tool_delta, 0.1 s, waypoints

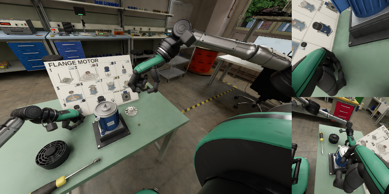R 9 214 279, 2 96 -28, -100 0 -6, 11, tips 17 28 106, 18 65 108, 6 44 74, -10 40 66, -22 39 60. L -343 495 319, 0 100 1, -50 1 -87, 0, tips 18 -35 106, 19 -56 107, 7 -44 69, -10 -40 62, -21 -39 56. Base. Head -33 32. Camera 491, 5 63 77, 100 -8 0

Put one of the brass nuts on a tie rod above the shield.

R500500500499500500501t500500500i500500500m500500500r500500500l500500500 L499500501500500501501t500496498i501504498m500500498r500500500l500500499 B500500500 E503501
